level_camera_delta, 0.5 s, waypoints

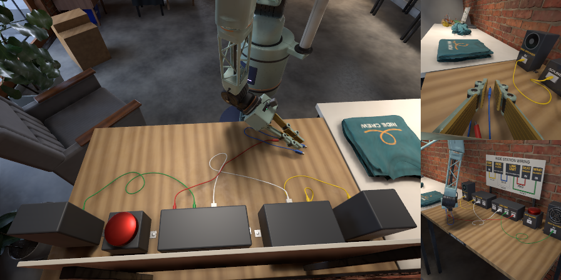R 354 703 483, 78 48 -40, -45 0 -89, 21. Camera 770, -1 82 58, 100 1 0

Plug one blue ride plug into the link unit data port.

R507539495499499498500
